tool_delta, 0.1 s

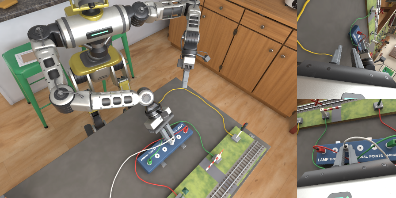R 112 726 384, 52 72 -46, -66 0 -75, 13. L 182 655 615, -11 72 -69, -12 -70 -71, 28. Base. Camera 780, 2 78 63, 100 -3 0

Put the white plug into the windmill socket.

R483501517500498500487 L501500501500500500500 B500500500
